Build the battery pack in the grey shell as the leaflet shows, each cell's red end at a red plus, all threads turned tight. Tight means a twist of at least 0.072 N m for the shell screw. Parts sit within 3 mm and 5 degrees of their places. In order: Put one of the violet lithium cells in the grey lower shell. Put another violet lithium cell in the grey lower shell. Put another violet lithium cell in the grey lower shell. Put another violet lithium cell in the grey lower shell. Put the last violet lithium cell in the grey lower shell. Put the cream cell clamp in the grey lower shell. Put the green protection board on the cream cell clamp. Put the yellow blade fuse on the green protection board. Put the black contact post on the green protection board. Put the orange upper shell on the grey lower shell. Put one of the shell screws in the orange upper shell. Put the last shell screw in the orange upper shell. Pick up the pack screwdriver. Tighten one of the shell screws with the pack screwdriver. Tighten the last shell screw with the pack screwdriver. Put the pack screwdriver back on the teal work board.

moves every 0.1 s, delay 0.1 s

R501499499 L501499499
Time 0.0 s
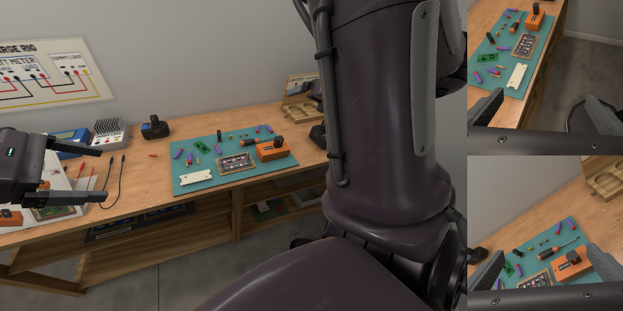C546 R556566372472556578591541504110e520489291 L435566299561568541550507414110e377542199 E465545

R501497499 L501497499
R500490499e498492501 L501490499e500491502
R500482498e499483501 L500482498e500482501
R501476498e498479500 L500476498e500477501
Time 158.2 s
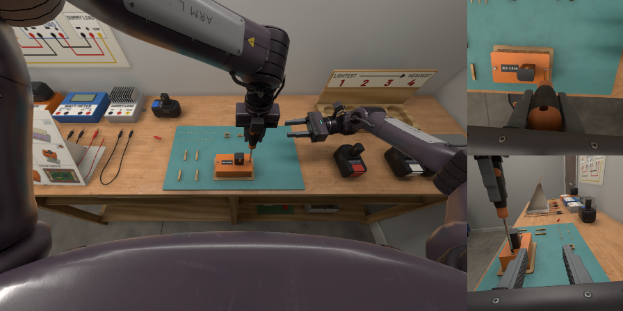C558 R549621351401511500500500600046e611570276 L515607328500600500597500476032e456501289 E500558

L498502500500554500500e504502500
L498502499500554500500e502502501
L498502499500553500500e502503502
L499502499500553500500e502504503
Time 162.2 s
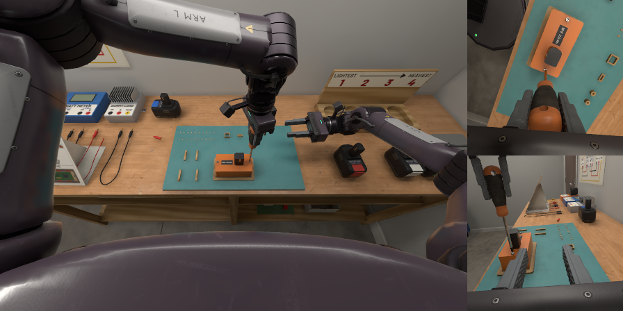C559 R549621351401511500500500600046e612570276 L515607327500600500454500589032e449516300 E500558

Le501510504
L498502498500505500500
L498502498500526500500
L498502498500544500500
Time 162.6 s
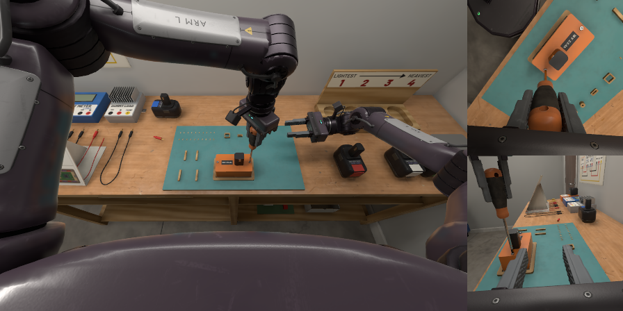C559 R549621351401511500500500600046e612570276 L515607327500600500449500586032e448517300 E500558

L498502498500552500500
L498502498500553500500e508487493
L498502498500554500500
L498502498500554501500
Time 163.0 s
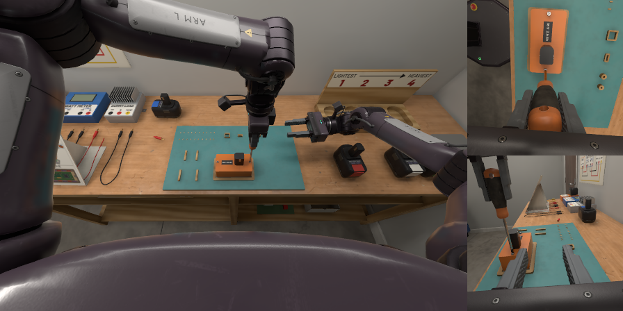C559 R549621351401511500500500600046e612570276 L515607327500600500522500598032e450512297 E500558

L498502498500554501500
L498502499500554500500e510487490
L498502499500553500500
L498502498501554500500
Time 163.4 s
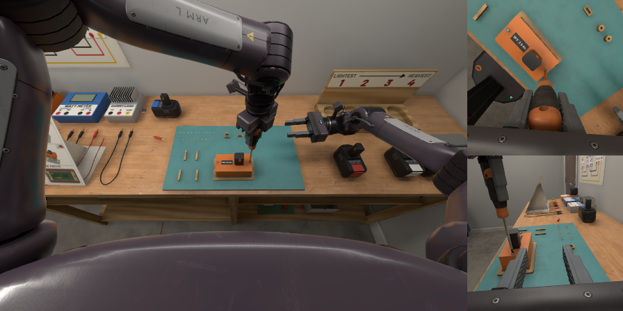C559 R549621351401511500500500600046e612570276 L515607327500600500585500553032e453505293 E500558

L498502499501554500500
L498502499500554500500
L498502499500554501500
L499502499501554501500e508498497
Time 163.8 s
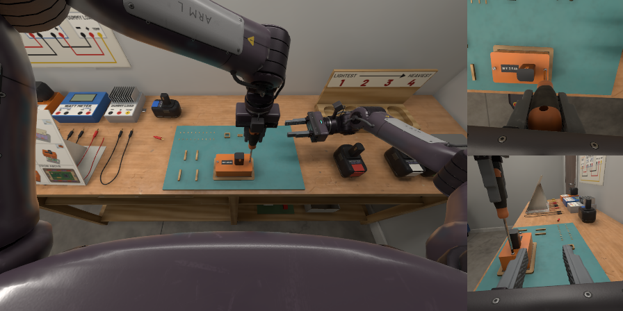C559 R549621351401511500500500600046e612570276 L515607328500600500597500476032e456501289 E500558

L498502499501553500500e504502501
L498502500500553500500e502503503
L498501500500554500500e502504503
L499502499500554500500e502504502
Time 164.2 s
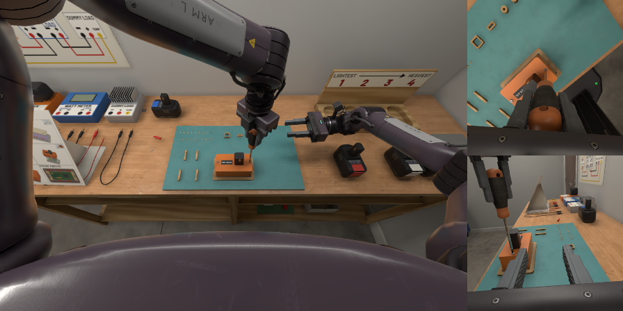C559 R549622351401511500500500600046e611570276 L515608328500600500551500414032e456501289 E500558

L499502499500554500500e503503501
L499502499501554500500e504502501
L499502499500554500500e503502501
L499502499500554500500e503502501
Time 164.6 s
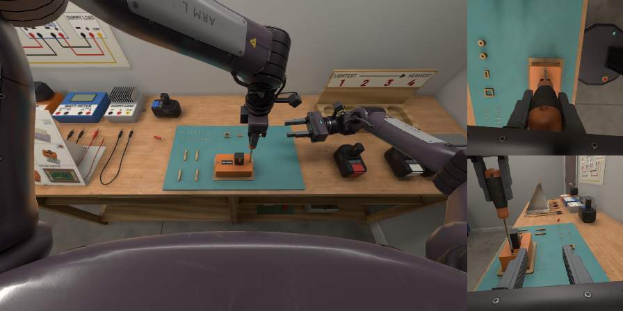C559 R549621351401511500500500600046e612570276 L515608328500600500475500403032e457501289 E500558

L499502499500554500500e502503502
L499502498500551500500e502504502
L499502498500534500500
hold
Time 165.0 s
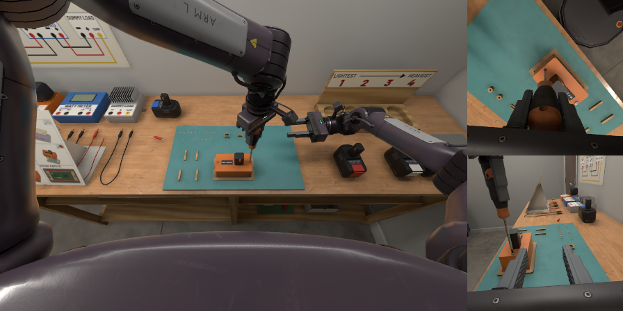C559 R549621351401511500500500600046e612570276 L515607328499600500418500443032e457501289 E500558

hold
hold
L498502499501498500500
L498501499501493500500
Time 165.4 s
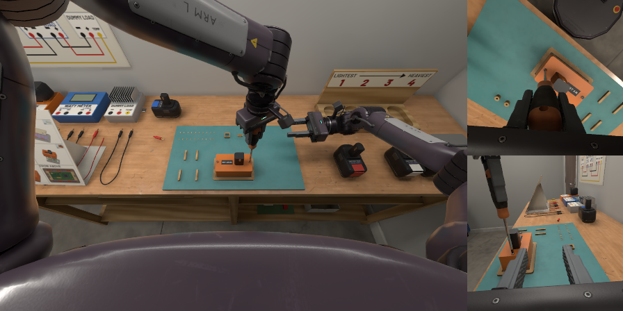C559 R549621351401511500500500600046e612570276 L515607328499600500416499446032e457501289 E500558

L498500499500494500500
L499499499
L499496499
L499493498
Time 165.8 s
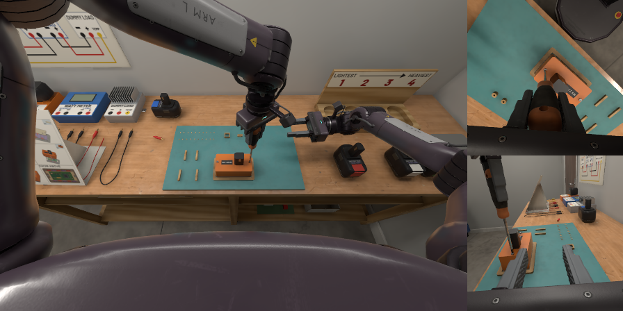C559 R549621351401511500500500600046e612570276 L515607328499600500419499441032e456501289 E500558

L498488498
L498484498501497500500
L498479499501479500500
L495474499500460499500
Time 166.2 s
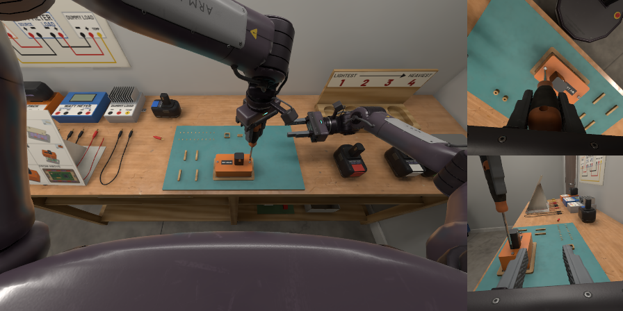C559 R549621351401511500500500600046e612570276 L515602328499600501423500436032e455498287 E500558

L488474499500451499500
L481477498500450500500
L474485498500450500500
L468493498500450500500
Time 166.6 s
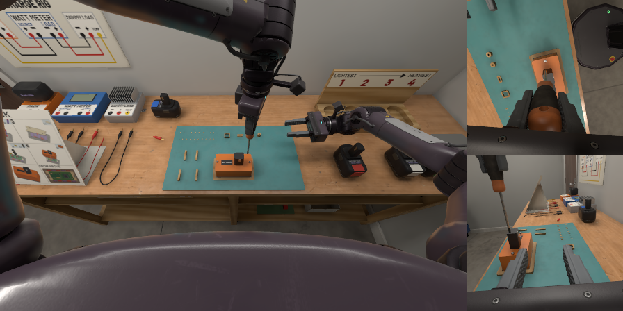C559 R549621351401511500500500600046e612570276 L509591327500600501485501401032e444498288 E500558

L466498498500450500500
L466500498500451500500
L467500498500451500500
L468501497500450500500e473508501
